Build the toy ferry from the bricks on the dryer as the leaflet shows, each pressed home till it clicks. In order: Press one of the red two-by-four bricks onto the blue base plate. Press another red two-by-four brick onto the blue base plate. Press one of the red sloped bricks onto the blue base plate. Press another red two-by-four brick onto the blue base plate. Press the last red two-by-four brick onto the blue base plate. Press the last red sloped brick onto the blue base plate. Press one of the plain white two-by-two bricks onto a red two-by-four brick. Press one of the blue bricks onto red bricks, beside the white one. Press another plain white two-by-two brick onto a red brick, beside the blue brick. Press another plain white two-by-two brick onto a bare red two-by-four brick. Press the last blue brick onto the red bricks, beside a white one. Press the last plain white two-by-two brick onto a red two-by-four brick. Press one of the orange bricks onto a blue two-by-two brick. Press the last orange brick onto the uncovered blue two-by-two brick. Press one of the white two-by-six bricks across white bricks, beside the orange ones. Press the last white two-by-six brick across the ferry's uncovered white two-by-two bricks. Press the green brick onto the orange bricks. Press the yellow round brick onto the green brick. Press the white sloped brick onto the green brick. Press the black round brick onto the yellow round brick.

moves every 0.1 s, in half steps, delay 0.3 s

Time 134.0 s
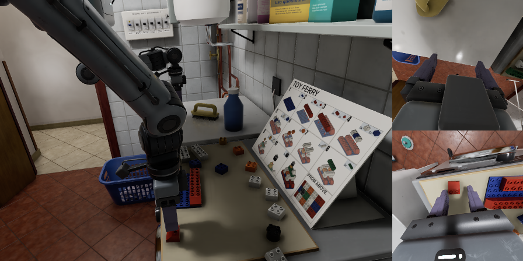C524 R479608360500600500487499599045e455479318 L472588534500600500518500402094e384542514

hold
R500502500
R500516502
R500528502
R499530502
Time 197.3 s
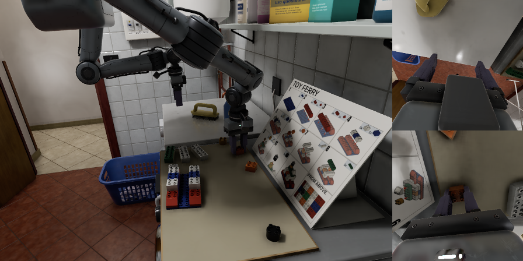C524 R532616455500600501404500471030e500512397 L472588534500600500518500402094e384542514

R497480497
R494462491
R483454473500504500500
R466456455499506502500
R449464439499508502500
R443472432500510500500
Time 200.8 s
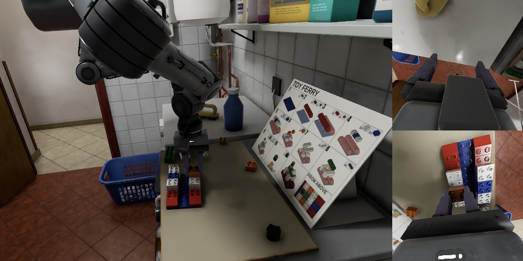C524 R492605406500600501400500498030e477503339 L472589534500600500518500402094e384542514

hold
R500500500
hold
hold
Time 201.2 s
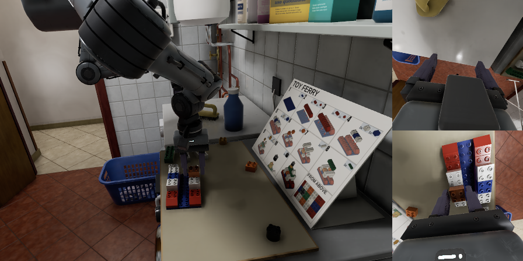C524 R492605406500600501400500498039e477503339 L472588534500600500518500402094e384542514

R500474500
R504450501500500500506
R527454510500506500500
R549470523499514502500
R571488534499520502500e541504541
R587502540500524500500e544508551
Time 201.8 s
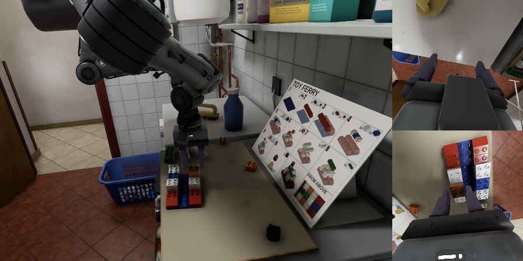C524 R493598407500600501400500498039e479501339 L472588534500600500518500402094e384542514

R590512539500524500500
R590518539500524500500
R589524539500524498500
R586528538500524498500
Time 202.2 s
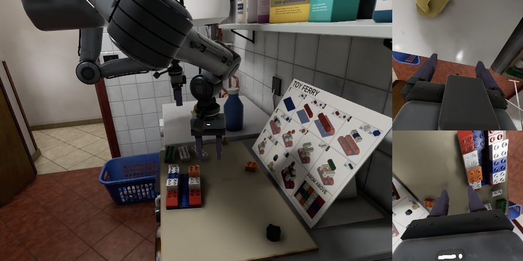C524 R507596413499600500401499512045e486502346 L472588534500600500518500402094e384542514

R577534536500524500500
R568538530500524500500
R549538523500520498500
R532534512500514498500
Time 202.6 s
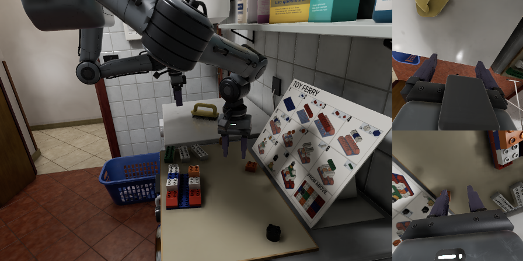C524 R526601421499600500405499530045e494506360 L472588534500600500518500402094e384542514

R516520504500508500500
hold
hold
hold
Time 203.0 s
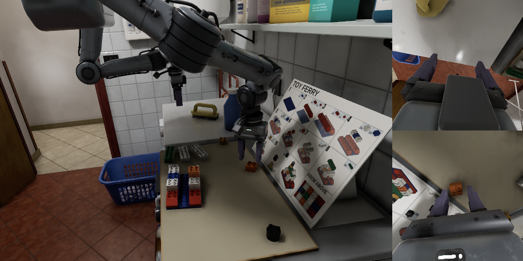C524 R538609426499600500410499544045e497510373 L472588534500600500518500402094e384542514

R500516500
R500530500
R499530502
R500522500
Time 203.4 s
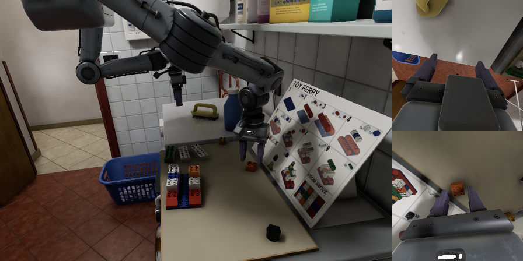C524 R538610426499600501411499545045e497510373 L472588534500600500518500402094e384542514

R500512500
hold
R500500500
R500500500500500500460
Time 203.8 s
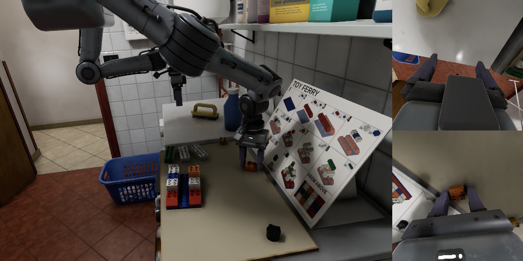C524 R538616426499600500411499545045e497512375 L472588534500600500518500402094e384542514

R500500500500500500460
R500500500500500500460
hold
R500500500500500500466
hold
